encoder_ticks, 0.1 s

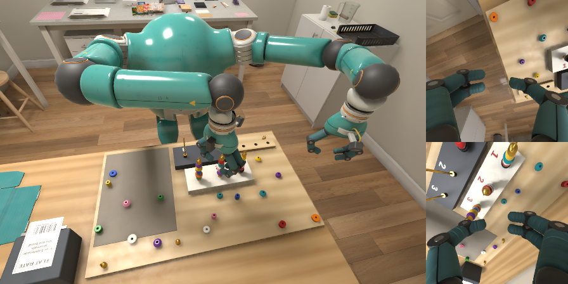R joints 129 37 -79 81 105 -92 35, 517 23 154, 0 0 -100, 80 61 0, 33, tips 0 -26 130, 12 24 131, -12 24 131. L joints 109 78 -62 86 -83 104 -80, 557 331 171, 0 2 -100, -42 -91 -1, 37, tips 0 28 129, 12 -26 131, -12 -26 130. Torso joints 378. Base. Camera 840 -95 622, -65 20 -74, 24 97 5
3517,2468,1148,2966,3246,999,2446,33,0,-26,130,12,24,131,-12,24,131,3286,2933,1344,3023,1108,3228,1139,37,0,28,129,12,-26,131,-12,-26,130,378,0,0,2048

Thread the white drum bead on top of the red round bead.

3491,2464,1126,2889,3221,1015,2362,33,0,-26,130,12,25,131,-12,25,131,3287,2933,1344,3023,1108,3229,1139,37,0,28,130,12,-26,131,-12,-26,130,378,0,0,2048
